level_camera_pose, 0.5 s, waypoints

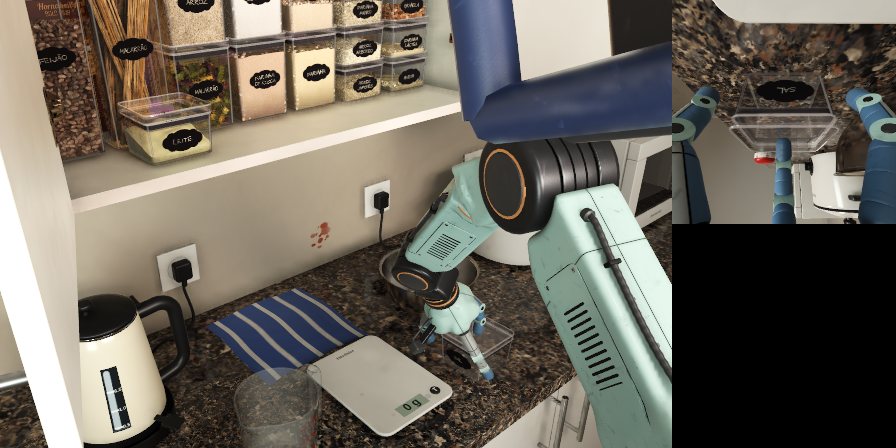R 227 651 885, 43 83 35, -22 -28 93, 100, tips 0 -78 146, 66 38 147, -17 10 149. Camera 719, -1 43 90, 100 2 0
R557663471543583535478472593100t500500500i500500500m500500500

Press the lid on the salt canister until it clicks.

R558665472541585533479474594084t500499500m519492488
